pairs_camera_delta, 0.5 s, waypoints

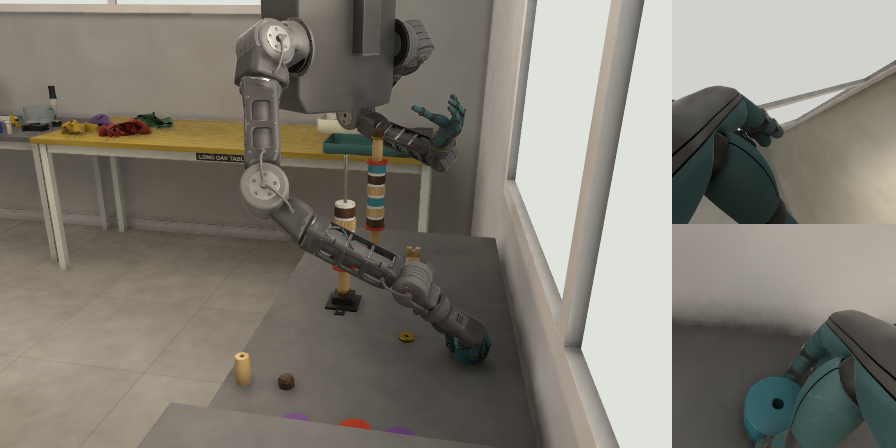R 287 276 1225, 18 75 63, 87 17 -46, 31, tips 15 12 124, 15 74 126, 6 44 67, -10 40 60. L 247 -301 1428, -67 -46 -58, -67 4 74, 96, tips 15 12 123, 21 -106 124, 4 -106 125, -13 -107 122. Base. Camera 695, 1 -94 -34

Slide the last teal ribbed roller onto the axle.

R: position x=-10 y=-57 z=-4 rotation rx=+0.1 ry=-7.9 rz=-2.9 grip=-15 thumb thumb_x=+1 thumb_y=+13 thumb_z=-1 index index_x=+2 index_y=-12 index_z=-2 middle middle_x=+0 middle_y=+0 middle_z=-4 ring ring_x=+0 ring_y=+1 ring_z=-3 | L: position x=+0 y=+0 z=+0 | base forward=+0 left=+0 turn_left=+0.0
